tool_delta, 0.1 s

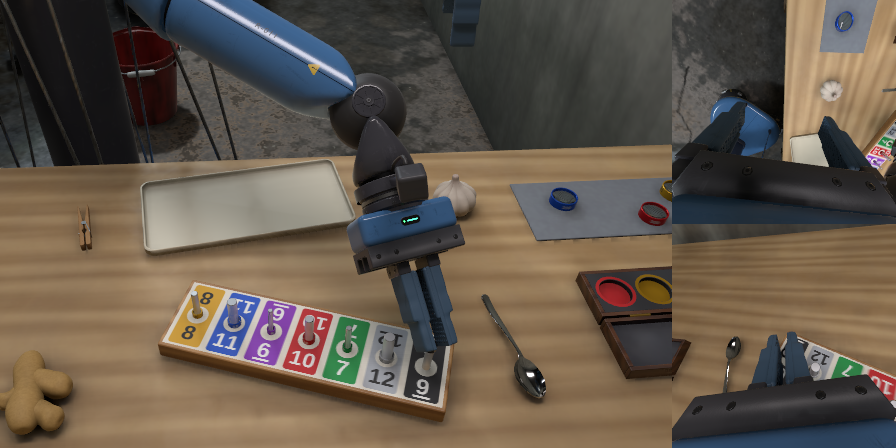R 111 474 351, 29 59 -75, -93 0 -36, 11. L 169 349 749, 6 100 -6, -5 -6 -100, 94. Camera 546, 3 69 72, 100 -4 0

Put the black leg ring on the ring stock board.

R495499503500500500489 L500500500
